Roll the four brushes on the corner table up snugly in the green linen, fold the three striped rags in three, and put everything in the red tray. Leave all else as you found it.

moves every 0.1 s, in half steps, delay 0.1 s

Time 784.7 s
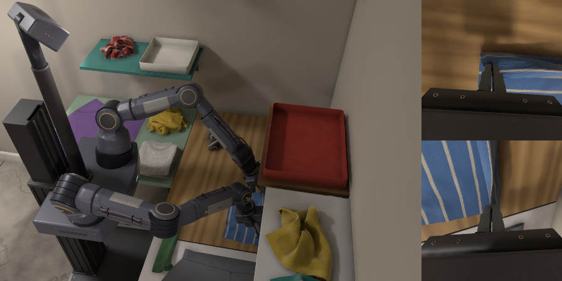C544 R535836466533594493592467480002e452760428 L545836516544589491479500402002e468734555

R483518503501500509500 L483518506500500504500
R485518502501500509500 L483518503503500505500
R487518501502500508500 L487516501502500503500e506518506
R489518502502500508500 L489514502500500504500e506518506
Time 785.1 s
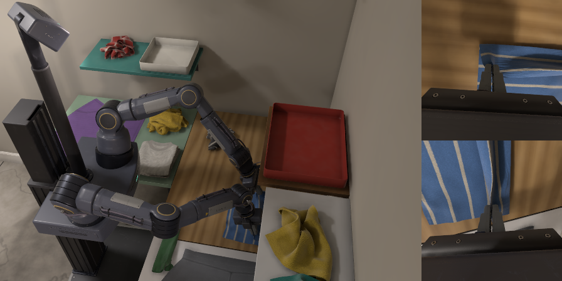C544 R532841467526596494594473480002e453763429 L541840517541591491479500402002e468735556

R491516501501500506500 L490514503e505516504
R491516501501500506500 L492514502502500503500
R493514500501500506500 L491514501
R494514501501500506500 L494512501501500502500
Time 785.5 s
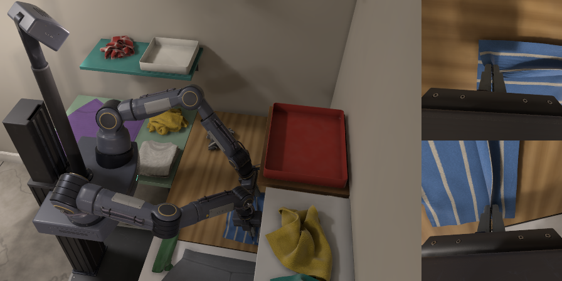C544 R530845467521598496596479480002e453765431 L539844517539592492479500402002e469738557

R496510500500500504500 L494510501499500503500
R496506500499500503500
hold
hold
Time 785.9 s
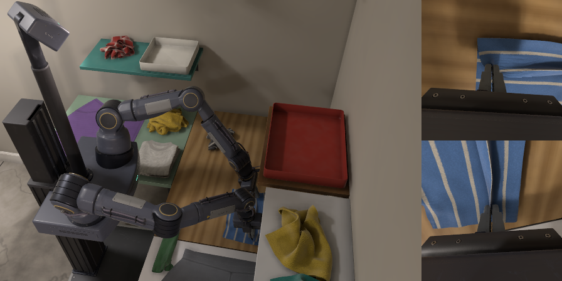C544 R529847468518598496596482480002e453767433 L539846517537593492479499402002e469739557

hold
R497498499500500500516 L498500501502500499516
hold
hold
L497498499
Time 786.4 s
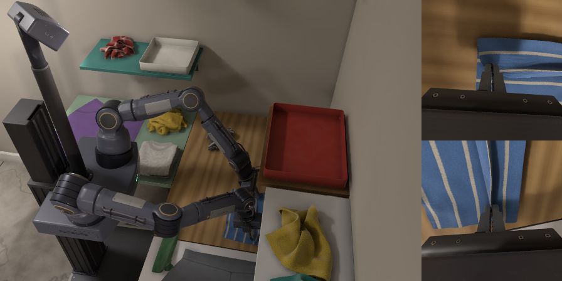C544 R529847468517598496596482480009e453767433 L539846518537592492479500402002e469739556

hold
hold
hold
hold
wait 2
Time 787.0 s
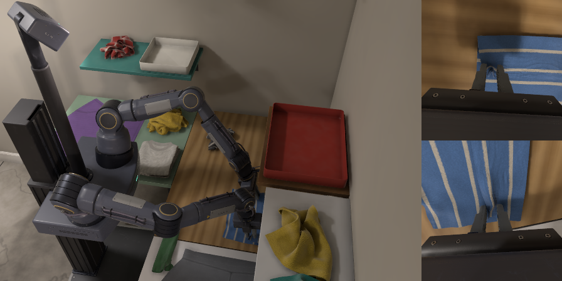C544 R529847468517598496596482480018e453767433 L539846518537592492479500402018e469739556

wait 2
R497498499 L498498501
R495498499 L499498505
R490496499500500500503 L499496510500500500503
R486496499e495502489 L498496513
R484494500e493504485 L498496515500500500504
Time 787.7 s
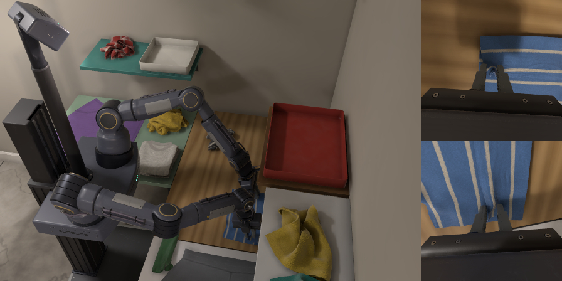C544 R528847467517598496596482480019e453767432 L539846519537592492479500402018e469739557

R481494500 L498496515
R481492500 L496492512501506502500
R480486498501500502500 L492486510505514504500
R480480498502500503503 L487482510509520504500
